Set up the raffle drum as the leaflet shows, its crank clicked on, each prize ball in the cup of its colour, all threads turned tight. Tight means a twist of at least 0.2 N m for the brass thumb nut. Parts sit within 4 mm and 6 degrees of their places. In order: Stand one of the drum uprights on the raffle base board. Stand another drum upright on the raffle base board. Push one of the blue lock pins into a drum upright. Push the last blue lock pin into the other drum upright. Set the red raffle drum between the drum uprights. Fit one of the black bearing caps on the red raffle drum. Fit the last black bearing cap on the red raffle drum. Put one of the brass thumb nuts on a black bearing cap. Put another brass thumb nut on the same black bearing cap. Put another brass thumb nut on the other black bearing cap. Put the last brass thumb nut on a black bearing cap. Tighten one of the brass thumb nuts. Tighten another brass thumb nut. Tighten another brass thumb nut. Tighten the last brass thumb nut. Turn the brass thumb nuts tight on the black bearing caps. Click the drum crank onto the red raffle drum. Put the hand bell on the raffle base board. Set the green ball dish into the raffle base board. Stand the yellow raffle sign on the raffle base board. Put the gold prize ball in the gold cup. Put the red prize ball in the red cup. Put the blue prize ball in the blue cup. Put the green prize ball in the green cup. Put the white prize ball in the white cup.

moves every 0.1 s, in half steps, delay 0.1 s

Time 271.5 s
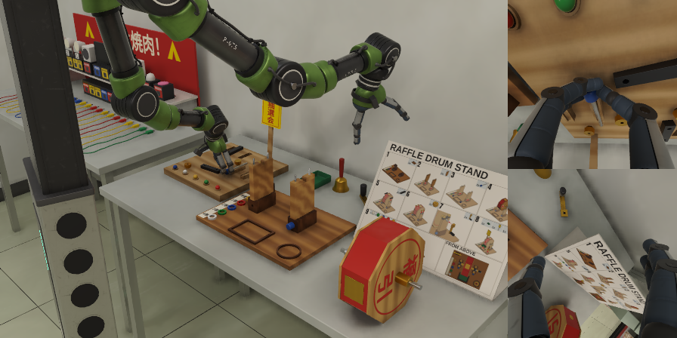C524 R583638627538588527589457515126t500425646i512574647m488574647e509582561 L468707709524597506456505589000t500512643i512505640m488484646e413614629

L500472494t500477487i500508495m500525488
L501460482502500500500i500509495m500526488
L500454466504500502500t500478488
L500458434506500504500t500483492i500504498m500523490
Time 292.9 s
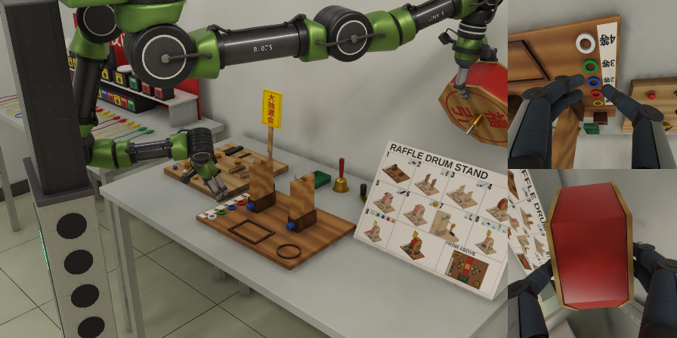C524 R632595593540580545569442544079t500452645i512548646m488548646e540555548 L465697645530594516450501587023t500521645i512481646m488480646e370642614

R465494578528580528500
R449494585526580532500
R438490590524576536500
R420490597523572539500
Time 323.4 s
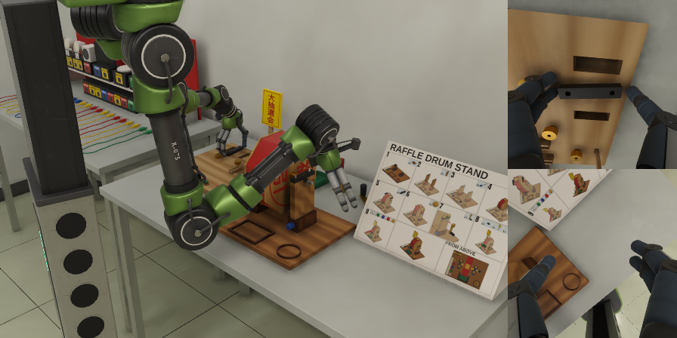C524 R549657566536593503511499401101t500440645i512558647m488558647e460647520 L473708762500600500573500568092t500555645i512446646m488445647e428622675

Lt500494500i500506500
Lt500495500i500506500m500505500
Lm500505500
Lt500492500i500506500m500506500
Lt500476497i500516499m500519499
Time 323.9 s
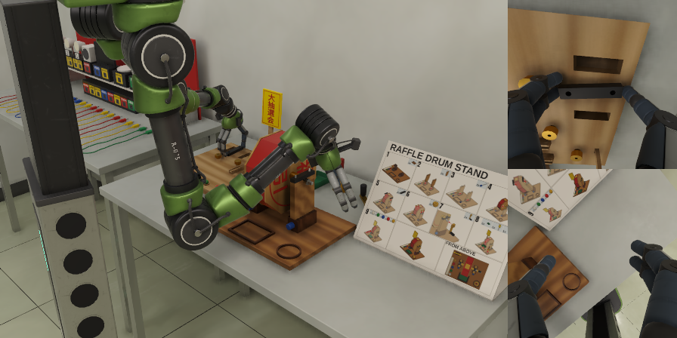C524 R549657566536593503511499401101t500440645i512558647m488558647e460647520 L473708762500600500573500568080t500549645i512453646m488449646e428622675

L500496498t500463492i500526497m500530497
L498484498t500470494i500518498m500527498
L500470498502502500500t500477496i500511498
L503460492504512504500t500489499i500498501m500527500
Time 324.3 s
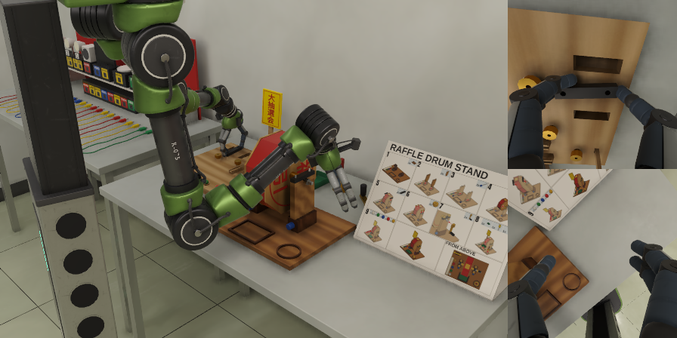C524 R549657566536593503511499401101t500440645i512558647m488558647e460647520 L474707762500600500573500568063t500539644i512474644m488443646e428623675

L509458485509526507500t500494500i500492502m500523500
L515460477515546515500t500496500i500489502m500520500
L518466469521560519500t500496500i500491501m500518501
L518472463526572522500t500496500i500493501m500515501
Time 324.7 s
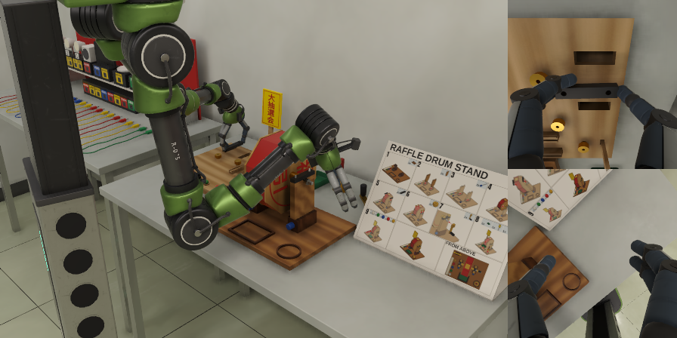C524 R549657566536593503511499401101t500440645i512558647m488558647e460647520 L475701760496600504581500559068t500542645i512470646m488445646e427626671

L517476459528576524500t500496500i500495500m500513501
L515478459528578526500t500496500i500496500m500512501
L513480459530580526500t500496500i500497500m500511501
L513482457530580524500t500496500
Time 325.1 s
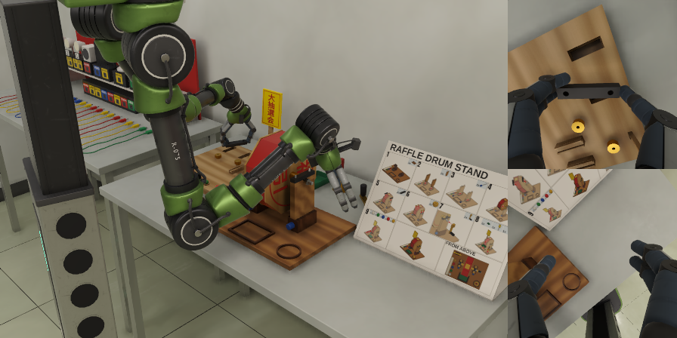C524 R549657566536593503511499401101t500440645i512558647m488558647e460647520 L477697755488597523598507521073t500545645i512462646m488447646e427632662

L511484457530580524500t500496500i500498500m500510500
L513484455530580524500
L513482455530580524500m500509500
L513482455530580522500
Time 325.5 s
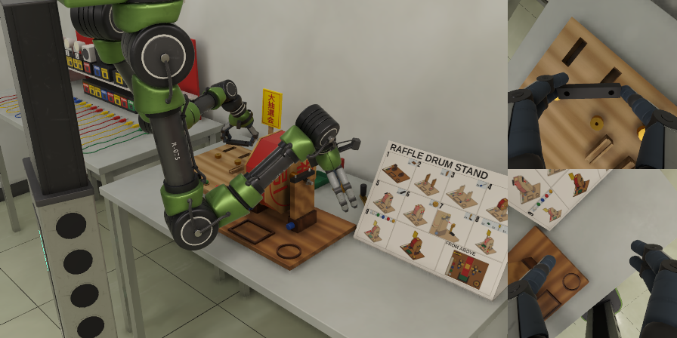C524 R549657566536593503511499401101t500440645i512558647m488558647e460647520 L480694749490589544595521478075t500546645i512460646m488448646e424637653

L513480453530580522500t500496500
L513480451532580522500
L515480449532580522500
L517478447532580522500
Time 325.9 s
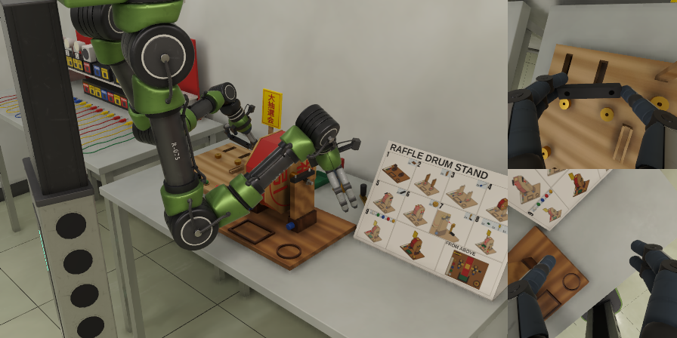C524 R549657566536593503511499401101t500440645i512558647m488558647e460647520 L482691742503579561573540444075t500546645i512460646m488448646e421641645

L517478447531580520500
L514476445531580520500
L514476443531580520500
L516474439531580520500
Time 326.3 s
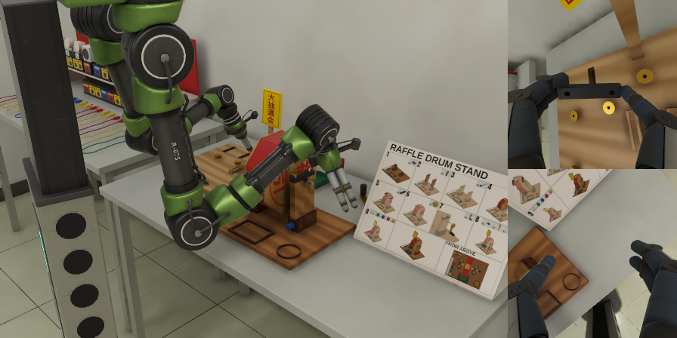C524 R549657566536593504511499401101t500440645i512558647m488558647e460647520 L486688733524569568536559427075t500546645i512460646m488448646e417644637

L516474437531580520500
L516472437529580520500
L514470437531580520500
L514470435531580520500
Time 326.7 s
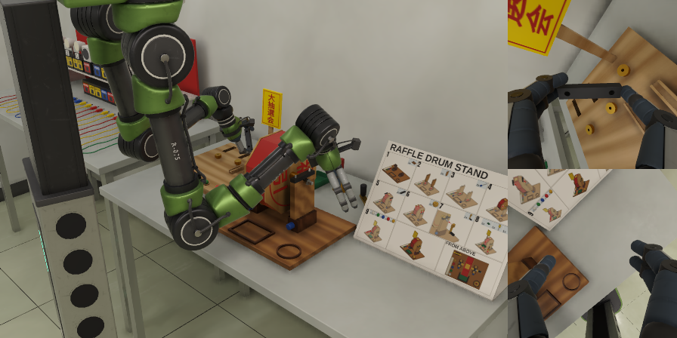C524 R549657566536593504511499401101t500440645i512558647m488558647e460647520 L489683723547562563495573432075t500546645i512460646m488448646e413646631

L514470435531580520500
L512470435531580520500
L512468435531580520500
L512470435531580520500
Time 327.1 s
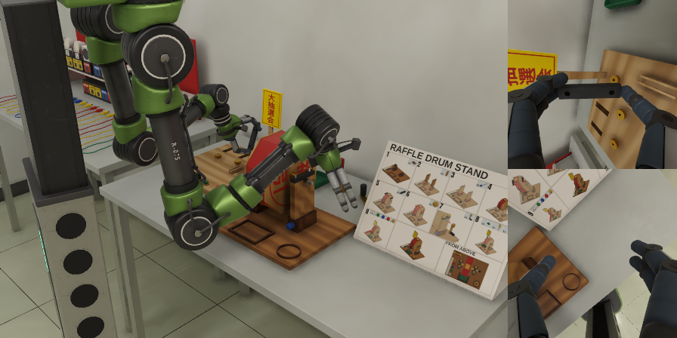C524 R549657566536593504511499401101t500440645i512558647m488558647e460647520 L492678712566558547460581457075t500546645i512460646m488448646e410647626

L512470435531580520500
L510470435531580520500
L508468437531580520500
L508470437531580520500
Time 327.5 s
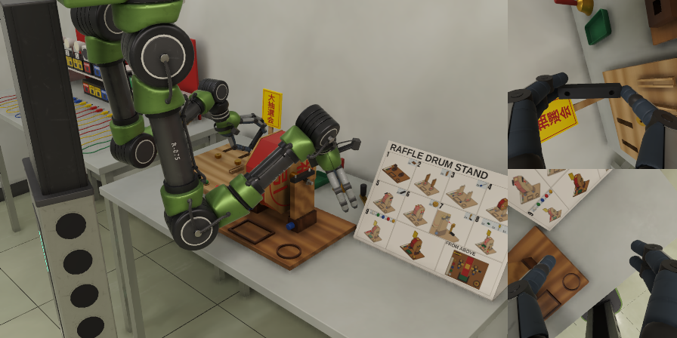C524 R549657566536593504511499401101t500440645i512558647m488558647e460647520 L495674701576560525439579495075t500546645i512460646m488448646e409647624

L506470437531580520500
L506472439533580520500
L504472440533580520500
L504474442533580520500
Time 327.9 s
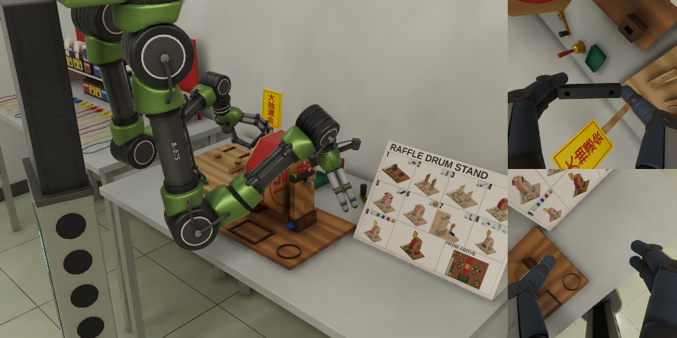C524 R549657566536593504511499401101t500440645i512558647m488558647e460647520 L496669691574567502438568538075t500546645i512460646m488448646e409647623

L502474444534580522500
L502476444532580522500
L500476446533580520500
L501476448533580520500
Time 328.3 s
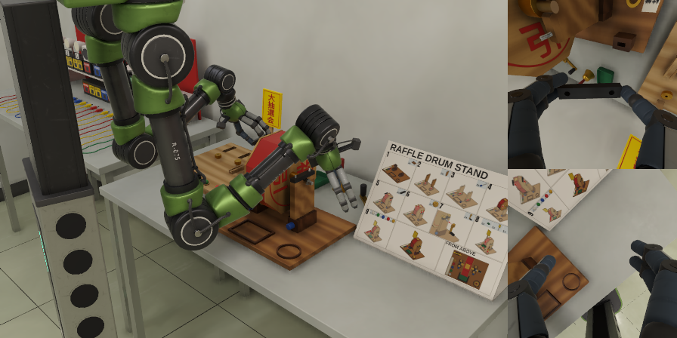C524 R549657566536593504511499401101t500440645i512558647m488558647e460647520 L497665681562577484457551574075t500546645i512460646m488448646e411647624

L501476450533580520500
L501476452533580520500
L501478452533580520500
L501480452533580520500
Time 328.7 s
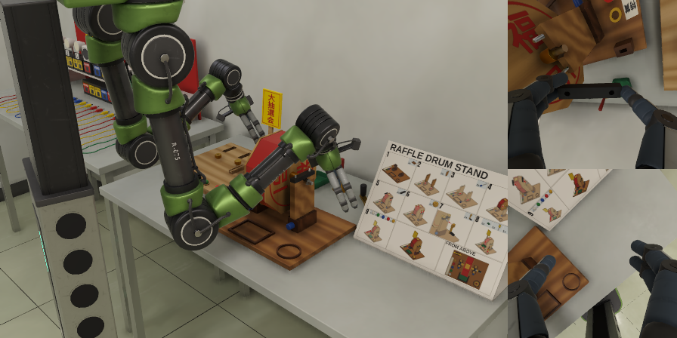C524 R549657566536593504511499401101t500440645i512558647m488558647e460647520 L497662672542587475491531595075t500546645i512460646m488448646e413646624

L503480452533578520500
L503480454535578520500
L505482454535578518500
L507484453533576516500
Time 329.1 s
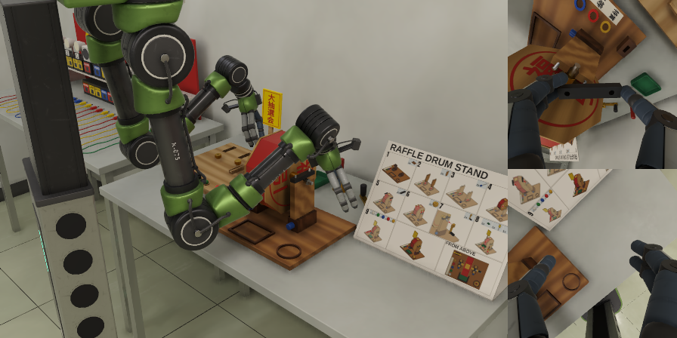C524 R549657566536593504511499401101t500440645i512558647m488558647e460647520 L497659665520596479532514594075t500546645i512460646m488448646e415646623

L507486457531570514500
L506490470521548511500
L503494484512526505500
L500498494
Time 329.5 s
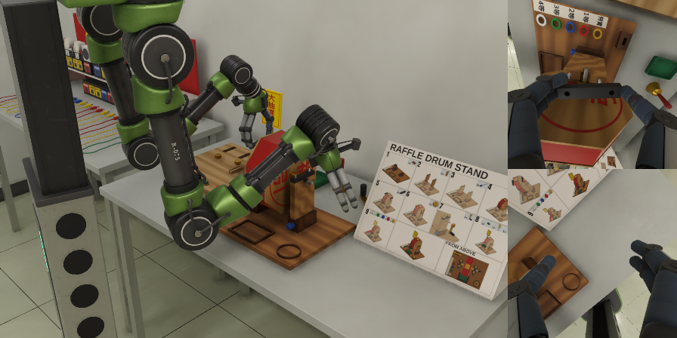C524 R549657566536593504511499401101t500440645i512558647m488558647e460647520 L498657658505600492566503575075t500546645i512460646m488448646e416646622

hold
hold
hold
hold
hold
